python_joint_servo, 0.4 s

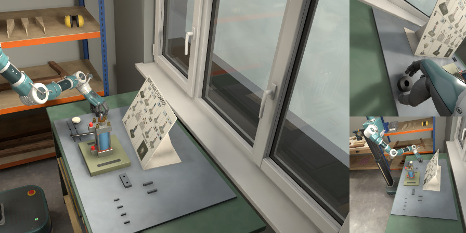R joints 29 -1 -49 60 -17 -80 93, 561 1 811, 1 0 -100, 72 -70 1, 58, tips 15 10 124, 24 83 125, 6 84 125, -10 40 66, -21 39 60. Torso joints 866. Base. Camera 176 -1648 1920, 39 74 -56, 90 -43 6
arm.servo_j([0.501, -0.021, -0.860, 1.047, -0.300, -1.399, 1.626])
arm.gripper.move(0.058)
arm.move_thumb(0.015, 0.010, 0.124)
arm.move_index(0.024, 0.083, 0.125)
arm.move_middle(0.006, 0.084, 0.125)
arm.move_ring(-0.010, 0.040, 0.066)
arm.move_little(-0.021, 0.039, 0.060)
torso.move(0.866)
base.move(0.000, 0.000, 0.000)

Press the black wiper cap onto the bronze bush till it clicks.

arm.servo_j([0.499, -0.019, -0.859, 1.049, -0.301, -1.399, 1.625])
arm.gripper.move(0.049)
arm.move_thumb(0.015, 0.015, 0.124)
arm.move_index(0.024, 0.078, 0.125)
arm.move_middle(0.006, 0.079, 0.125)
